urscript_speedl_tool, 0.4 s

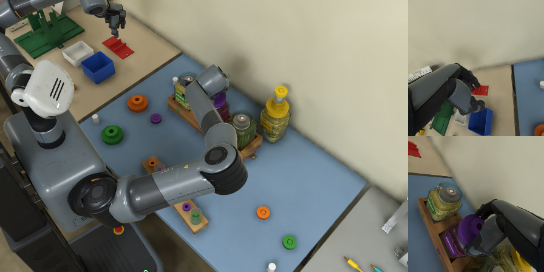R 53 1043 930, 2 100 1, 26 -1 96, 69, tips 16 4 124, 28 90 125, 6 89 125, -13 40 61. L -293 956 1168, 1 100 1, -15 1 -99, 33, tips 17 -22 124, 26 -72 125, 6 -72 125, -13 -40 67. Base. Camera 1207, 1 81 59, 100 -1 0

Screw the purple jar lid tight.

speedl(in_tool([0.006, 0.005, 0.000, 0.02, -0.04, 1.89]), a=5) # right
rq_move(111) # right
set_thumb([0.000, 0.000, 0.000]) # right
set_index([0.002, 0.000, -0.001]) # right
set_middle([0.000, 0.000, 0.000]) # right
set_ring([0.000, 0.003, -0.008]) # right
speedl(in_tool([0.000, 0.000, 0.000, 0.00, 0.00, 0.00]), a=5) # left
rq_move(167) # left
set_thumb([0.000, 0.000, 0.000]) # left
set_index([0.000, 0.000, 0.000]) # left
set_middle([0.000, 0.000, 0.000]) # left
set_ring([0.000, 0.000, 0.000]) # left
set_base([0.000, 0.000, -0.002])
